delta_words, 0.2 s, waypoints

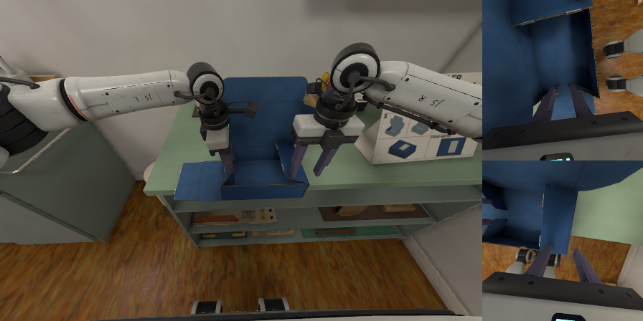R 179 346 283, 0 100 0, 100 0 4, 56. L -34 380 341, 14 99 9, 3 8 -100, 38. Base. Head -2 47. Camera 456, 0 73 68, 100 0 0

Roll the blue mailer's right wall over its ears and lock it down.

R left 5 down 30 away 3 tipright 1 close 1 L left 2 down 9 tipleft 1 open 1 B500500500 E500500
